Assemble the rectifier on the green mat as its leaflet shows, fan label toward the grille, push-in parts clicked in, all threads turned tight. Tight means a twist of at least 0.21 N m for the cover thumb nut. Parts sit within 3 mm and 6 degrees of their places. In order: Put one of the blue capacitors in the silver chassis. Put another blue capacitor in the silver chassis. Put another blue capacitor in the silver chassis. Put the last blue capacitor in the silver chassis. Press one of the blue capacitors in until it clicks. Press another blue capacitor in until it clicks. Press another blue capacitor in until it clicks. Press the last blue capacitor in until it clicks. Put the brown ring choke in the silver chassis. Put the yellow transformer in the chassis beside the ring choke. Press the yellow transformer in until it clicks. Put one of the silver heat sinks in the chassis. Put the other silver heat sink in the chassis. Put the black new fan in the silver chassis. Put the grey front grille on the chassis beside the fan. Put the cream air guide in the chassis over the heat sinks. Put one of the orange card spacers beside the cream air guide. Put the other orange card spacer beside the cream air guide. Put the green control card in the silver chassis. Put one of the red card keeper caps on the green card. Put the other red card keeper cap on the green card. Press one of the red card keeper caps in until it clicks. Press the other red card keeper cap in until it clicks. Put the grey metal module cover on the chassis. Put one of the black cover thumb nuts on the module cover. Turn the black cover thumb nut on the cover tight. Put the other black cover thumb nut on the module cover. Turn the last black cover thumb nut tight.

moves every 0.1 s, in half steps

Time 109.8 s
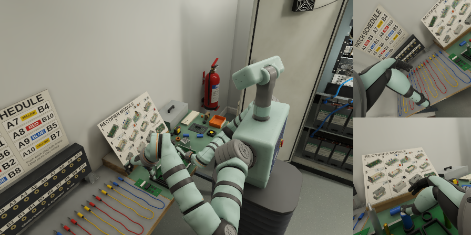C535 R477721481408538494479465592039t513514605i520564606m505565605e569715519 L461655388500600500592500462081t513510603i520411604m506411605e521646326

R509422504570504519500e489492505
R509428502572506519500e490490507
R509432502572506519500
R509436502570506519500
R509438504570508519500
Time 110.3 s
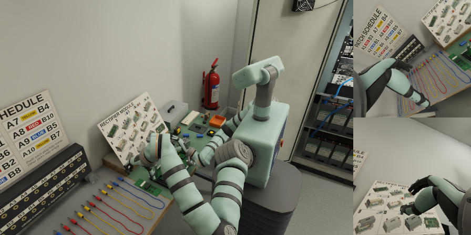C535 R479702483403517518494414550039t513514605i520564606m505565605e568713521 L461655388500600500592500462081t513510603i520411604m506411605e521646326

R507440502572512519500
R507442502572514517500e489482526
R507444502570516517500e487476533
R507446504568516518500
R506446505568516518500
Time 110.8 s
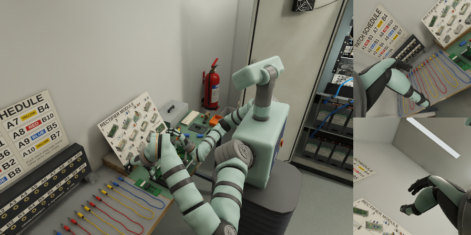C535 R480686484407484533512402486039t513514605i520564606m505565605e565708529 L461656388500600500592500462081t513510603i520411604m506411605e521646326

R506446505568516518500
R506448507568518518500
R506448507566518520500e490450551
R506448507566518520500e488440553
R506448507564518519500
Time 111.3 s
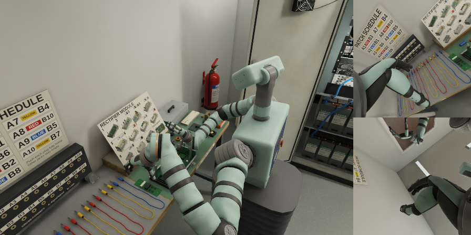C535 R481671485419447526520434427039t513514605i520564606m505565605e563695543 L461655388500600500592500462081t513510603i520411604m506411605e521646326

R506450507551516516500
R506456505530514510500
R506466500490508493500
R506478498450502479500e502538470
R505482496434500475500
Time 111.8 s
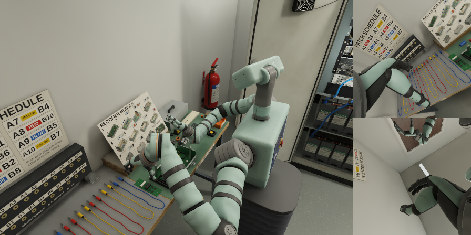C535 R482663486419453535510430430039t513514605i520564606m505565605e563692546 L461655388500600500592500462081t513510603i520411604m506411605e521646326

R505482496432500474500
R506482498432500474500
R506482500434500473500e494544437
R507482502433500471500e489536432
R505480503431500472500e486532423
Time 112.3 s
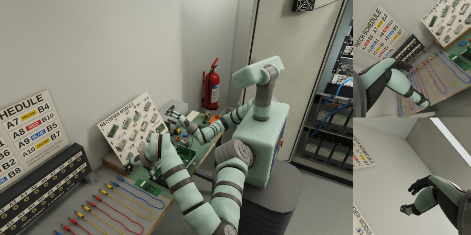C535 R482660486413505549486402486039t513513605i520564606m505565605e562706529 L461655388500600500592500462081t513510603i520411604m506411605e521646326

R504480501432500474500e481526414
R504480501434500475500e471508423
R504480505436502475500e458484448
R504482505448502478500e455466474
R504488501495502497500e476472517
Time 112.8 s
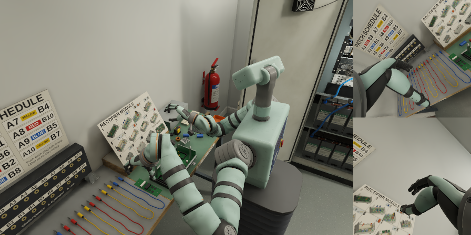C535 R482657486419547535465413536039t513513605i520564606m505565605e554705513 L461655388500600500592500462081t513510603i520411604m506411605e521646326

R504494499544502514500e501480554
R504498501565504523500
R506498500570504525500
R504498499569502524500
R502498499569502524500e508458571
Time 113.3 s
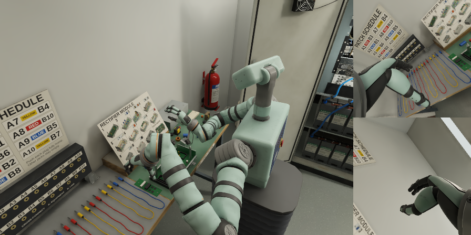C535 R483656486415501553486403479039t513513605i520564606m505565605e556699530 L461655388500600500592500462081t513510603i520411604m506411605e521646326

R502498501569502524500
R503498503567502524500
R502498506567502524500
R502498506567502524500e506440555
R502496506567504524500
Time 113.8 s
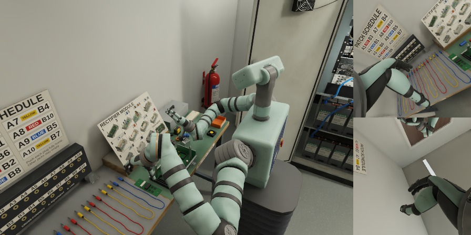C535 R483654486422449538505435424039t513513605i520564606m505565605e559685547 L461656388500600500592500462081t513510603i520411604m506411605e521646326

R502494506567504522500
R502494506567502522500e507426540
R502494508569502524500
R500492508569502524500
R500492508567504522500e505420524
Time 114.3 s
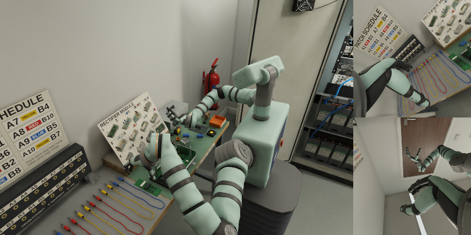C535 R483653486438421496510497401039t513513605i520564606m505565605e561666558 L461655388500600500592500462081t513510603i520411604m506411605e521646326

R502482508565506523500e508412521
R503468510566506525500
R505444511564510525500
R507426510560514528500
R510422512561512530500e534388501
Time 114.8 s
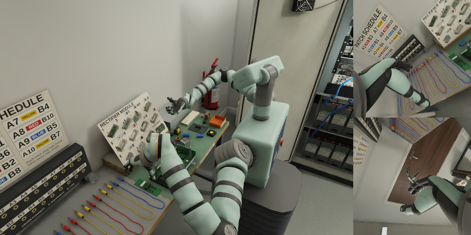C535 R484640488456424453494555417039t513513605i520564606m505565605e566640563 L461655388500600500592500462081t513510603i520411604m506411605e521646326

R513428515564508527500
R518432520566506527500
R521436523562504526500
R517460516538502516500
hold
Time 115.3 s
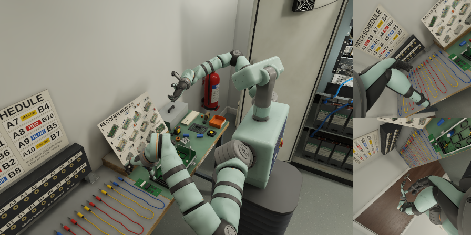C535 R488627491467447422476585452039t513513605i520564606m505565605e577614560 L461655388500600500592500462081t513510603i520411604m506411605e521647326

hold
hold
hold
hold
R508496498
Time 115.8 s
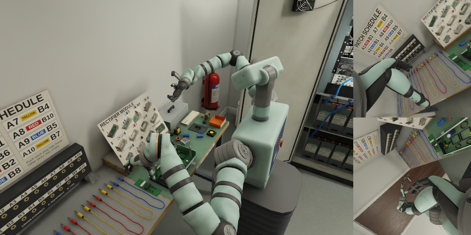C535 R487627491467447422476584452039t513513605i520564606m505565605e577614560 L461655388500600500592500462081t513510603i520411604m506411605e521647326

hold
R504498499
hold
hold
R522478519529500512500e531458491
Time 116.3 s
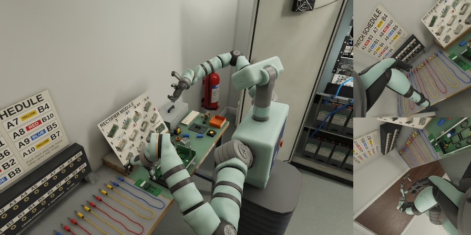C535 R488627491468448421475586455039t513514605i520564606m505565605e577614560 L461656388500600500592500462081t513510603i520411604m506411605e521647326

R542460538557500525500e561426480
R555462546568500526500
R560474549569498524500
R562480555569494522500
R563486559570492519500e572462477
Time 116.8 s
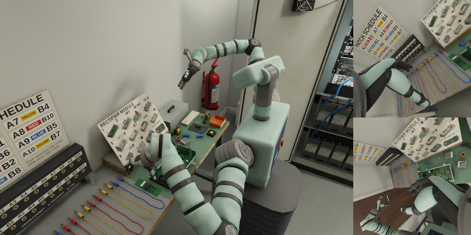C535 R503621505477499403453588511039t513513605i520564606m505565605e596598555 L462655388500600500592500462081t513510603i520411604m506411605e521646326

R567490560572490517500e572474481
R573490558571488515500e570498496
R578488561572488512500e567514508
R584488567572486510500e564524511
R590490572571486507500e560534514
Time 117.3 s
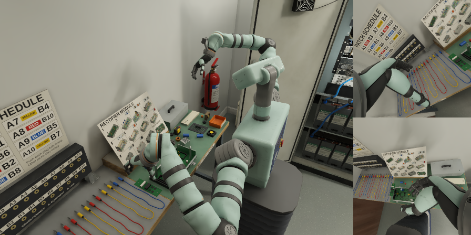C535 R523621523483558420439558555039t513514605i520564606m505565605e616598555 L461656388500600500592500462081t513510603i520411604m506411605e521646326

R595492575570486503500e558540514
R595492576565486500500e554544513
R596494578560486497500e551548512
R598496578553488495500e552548506
R597500576548488492500e551550504
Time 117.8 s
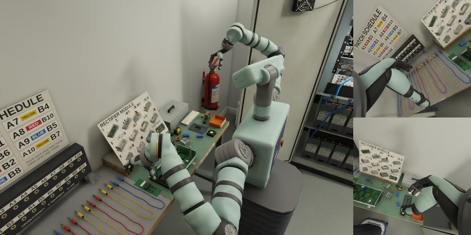C535 R549621545490591461431522569039t513514605i520564606m505565605e632612558 L461655388500600500592500462081t513510603i520411604m506411605e521646326

R593516575543490490500
R588538572537492491500
R576568559531492491500
R560590547529494492500
R544600535525494493500
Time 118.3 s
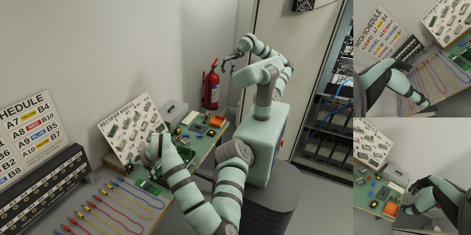C535 R569638563497600491427504569039t513514605i520564606m505565605e648631556 L462655388500600500592500462081t513510603i520411604m506411605e521646326

R534598525519496494500
R526582517513498496500e544542464
R518562511510498497500
R510532507
R502508501
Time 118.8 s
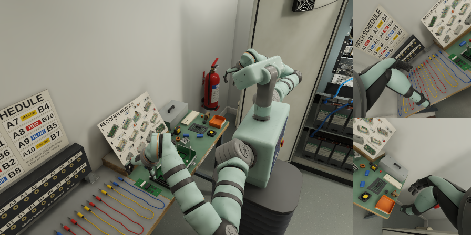C535 R574656567500600500426500567039t513514605i520564606m505565605e659643548 L462655388500600500592500462081t513510603i520411604m506411605e521646326

hold
hold
hold
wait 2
R498498501
hold
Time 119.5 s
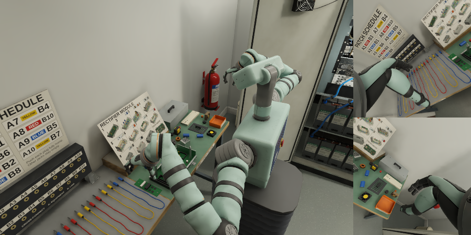C535 R574656567500600500426500567039t513514605i520564606m505565605e659642549 L462655388500600500592500462081t513510603i520411604m506411605e521646326

hold
hold
L498504521498500501500t500495501i500508501m500506500
L498514549497500503500t500489501i500514501m500511500
L495534574491502505500t500488501i500513500m500512500
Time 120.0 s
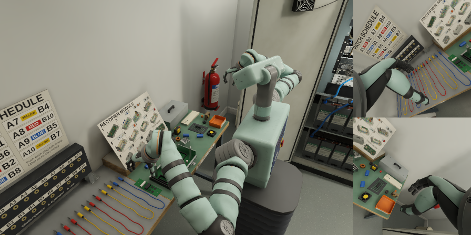C535 R574656567500600500426500567039t513514605i520564606m505565605e659642549 L461658395499600497592500462070t513503605i520422605m506419605e518643327

R501498502 L493556596487504506500t500488500i500511500m500512500
L491566605483504507500t500489500i500512500m500512500
L491568607482504509500t500488500i500512500m500512500
L491568607482506509500t500488500i500505500m500511500
L493568606480506510500t500496500i500504500m500505500e400420637
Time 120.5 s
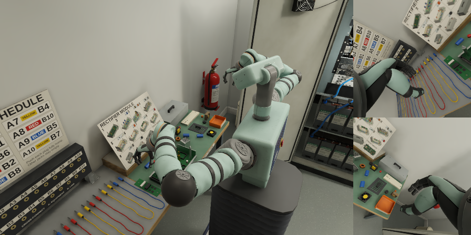C535 R574656567500600500426500567039t513514605i520564606m505565605e659642549 L458677423492598480591499458036t513485605i520436605m505436605e495621345

L493570606479506512500t500497500m500504500
L493568606479506514500t500501500i500501500m500501500
L493568606479506512500t500490498i500505499m500505498
L493568606477506513500t500498500i500501500m500501500
L495568606479508514500t500494499i500503500m500503500
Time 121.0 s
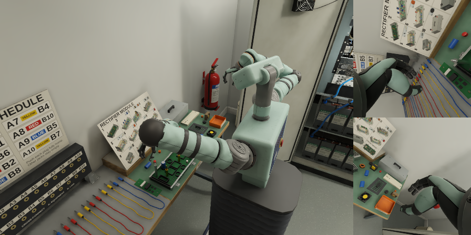C535 R574656568500600500426500567039t513514605i520564606m505565605e659643549 L455696452479589459589499454028t513481604i520440605m505440605e475612394

L495570604479508514500t500502501i500498501m500499501
L492572602481506514500i500499500
L492572602481506512500
L493578596482506511500t500501500m500499500
L494584587486506510500
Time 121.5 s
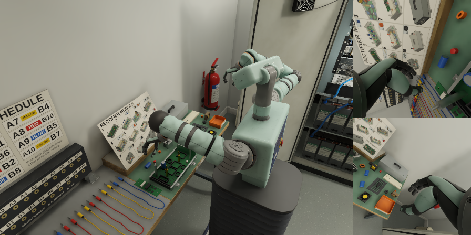C535 R574656568500600500426500567039t513514605i520564606m505565605e659643549 L452718479468576444586499450030t513482605i520440605m506439605e477630433

L495582570488506510500
L497576553492504509500
L497562534495504506500
L499546517
L500524506501502502500
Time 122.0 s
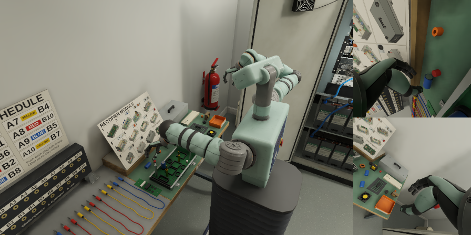C535 R574656568500600500426500567039t513514605i520564606m505565605e659643549 L451735490463571440585499447030t513482605i520439605m506439605e484652448

hold
hold
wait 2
L499496496
L496496495
L496498495
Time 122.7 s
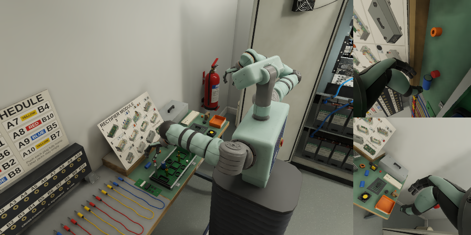C535 R574656568500600500426500567039t513514605i520564606m505565605e659643549 L451735490463571440585500447030t513482605i520439605m506439605e484653448

L498498494
hold
hold
L495518491500498500500
L492538486
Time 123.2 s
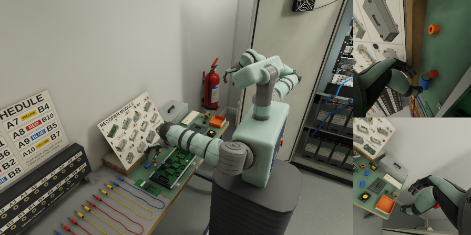C535 R574656568500600500426500567039t513514605i520564606m505565605e659643549 L450739489463571440585500448030t513482605i520439605m506439605e484655447

L492540486e499546490
L492530488501500502500e499540490
L495516491
L501504496500500500500
hold
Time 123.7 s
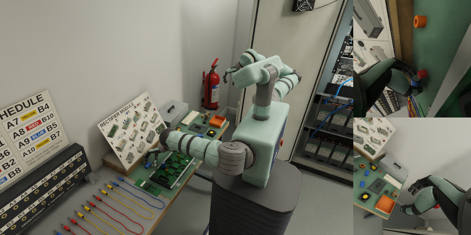C535 R574656568500600500426500567039t513514605i520564606m505565605e659642549 L448745487463570439586500448030t513482605i520439605m506439605e484662446

L501496498
Lt500496500i500502500m500503500
Lt500494500i500505500m500505500
Lm500505500
Lt500495500i500505500m500505500
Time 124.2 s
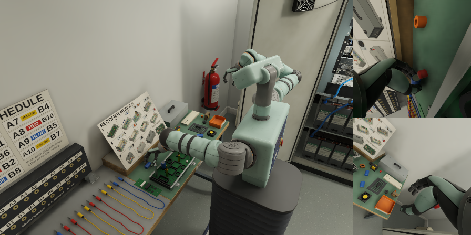C535 R574656568500600500426500567039t513514605i520564606m505565605e659642549 L448744487463571439586500448022t513478605i520443605m505444605e484662446

Lt500500499i500505500m500505500
Lt500498499i500501499m500501499
Lt501492498i500501499m500502499
Lt501487497i500502499m500503498
L501494498i499504499
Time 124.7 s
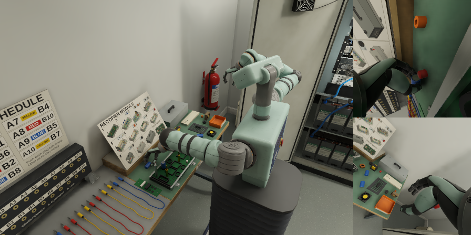C535 R574656568500600500426500567039t513514605i520564606m505565605e659642549 L448744487463570439586500448019t513476604i520444605m506445605e484662446

L501476498505504496500i499505499m499505498
L503456497514510492500t500492498
L510448493527522480500t500493498i500504499m500504499
L517448493539532468500t500492498i500505499
L525458493541536463500t501491498i499505499m500505499
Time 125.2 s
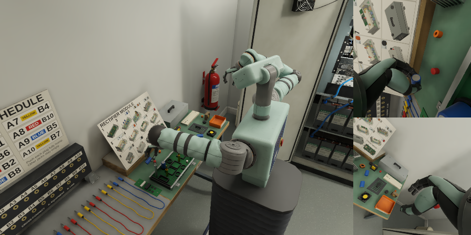C535 R574656568500600500426500567039t513514605i520564606m505565605e659642549 L451734488468588465574500433019t513476604i520444605m506445605e474648433

L530472495540538459500t501490498m500505498
L532484497537538454500i499506499
L530488497534538451500e479492412
L531492499531538449500t501489497e488490439
L531496499527538448500
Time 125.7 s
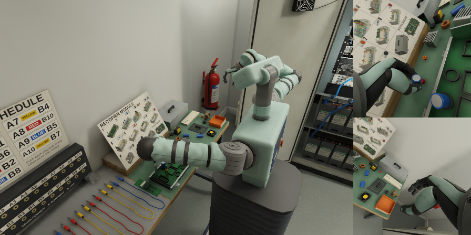C535 R574656568500600500426500567039t513514605i520564606m505565605e659643549 L462731489505600500545498411019t513476605i520445606m506445605e467643409

L525498501519530459500
L522500504514520469500
L509496504512516478500e543428612
L499488502510514483500e533464576
L513494500507518473500e514502542
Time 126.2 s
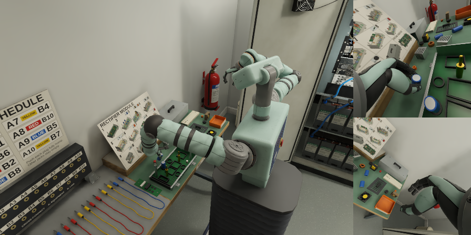C535 R574656568500600500426500567039t513514605i520564606m505565605e659643549 L466731491531595509526500404019t513476604i520445606m506445605e473630425

L525500501509526458500t500492498i499504499m500504499e503536524
L534502501508534450500t500493498m500503499e495564518
L538506501504532451500t501492498e496574514
L537506504501526460500t501490497m499504498e496574509
L530512504500518473500t501492498m499503499e499564502
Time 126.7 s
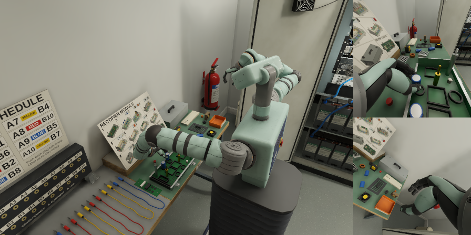C535 R574656568500600500426500567039t513514605i520564606m505565605e659643549 L476732492567574499500499400019t513476604i520445606m505445605e473645430

L521516500502510485500e499550498
L510508499502504493500t501493498
hold
hold
hold
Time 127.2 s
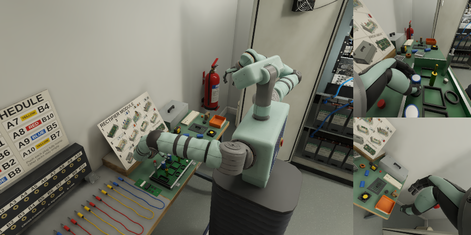C535 R574656568500600500426500567039t513514605i520564606m505565605e659642548 L478734492571571497497500400019t513476604i520445606m505445605e473652430

L499502496504500499500
L498504494506500498500e494520487
L501504496506500498500e494520487
L501506496e498516492
L501506496e499516496
